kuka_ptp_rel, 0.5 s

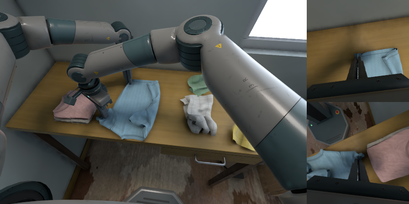R joints 92 -21 -108 78 -85 72 -51, 453 266 855, 0 0 -100, 52 85 0, 4. L joints 91 33 -106 88 -89 74 -125, 666 205 855, 0 0 -100, 1 -100 0, 4. Torso joints 697. Base. Head 7 53. Camera 129 11 1414, 60 7 -80, 12 -99 0

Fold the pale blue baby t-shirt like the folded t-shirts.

R: PTP_REL {A1 1.62, A2 1.30, A3 1.55, A4 2.64, A5 0.24, A6 0.24, A7 -2.51}
R: GRIP(5.7)
L: PTP_REL {A1 1.72, A2 -1.55, A3 -0.71, A4 0.41, A5 -0.54, A6 2.76, A7 2.00}
L: GRIP(0.0)
